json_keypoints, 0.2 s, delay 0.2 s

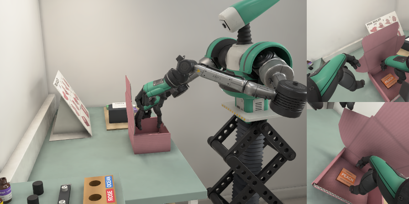R 483 70 945, 1 0 -100, 100 1 1, 66, tips 15 7 124, 24 86 125, 6 89 125, -10 39 64, -21 39 59. L 502 212 1074, 8 -38 -92, -98 16 -15, 44, tips 14 -18 124, 24 -76 125, 6 -76 125, -10 -40 67, -21 -39 60. Base. Camera 685 1295 1377, -17 -95 -25, -98 18 -1
{"right": {"points": [482.6, 70.0, 1064.8, 440.3, 70.0, 944.6, 526.3, 70.9, 945.1], "thumb": [14.9, 6.6, 124.3], "index": [23.9, 86.5, 125.3], "middle": [6.1, 88.8, 125.1], "ring": [-9.5, 39.3, 64.3], "little": [-21.4, 39.2, 59.4]}, "left": {"points": [491.9, 257.5, 1184.5, 470.7, 217.3, 1069.0, 532.7, 207.3, 1078.5], "thumb": [14.4, -17.6, 124.5], "index": [23.9, -76.1, 125.2], "middle": [6.0, -76.1, 125.4], "ring": [-10.1, -40.4, 66.5], "little": [-21.0, -38.9, 59.8]}, "base": [0.0, 0.0, 0.000]}

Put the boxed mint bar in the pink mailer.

{"right": {"points": [477.6, -15.1, 1094.7, 434.1, -15.6, 974.4, 522.6, -14.3, 975.0], "thumb": [14.9, 4.6, 124.3], "index": [23.9, 88.4, 125.3], "middle": [6.5, 88.4, 125.1], "ring": [-9.5, 40.2, 65.2], "little": [-20.9, 39.5, 58.6]}, "left": {"points": [492.0, 257.0, 1184.4, 470.5, 216.9, 1068.9, 532.9, 206.9, 1078.4], "thumb": [14.6, -17.3, 124.5], "index": [23.9, -76.3, 125.3], "middle": [6.0, -76.3, 125.4], "ring": [-10.2, -40.4, 66.2], "little": [-20.7, -38.8, 59.8]}, "base": [-0.1, 0.0, 0.000]}
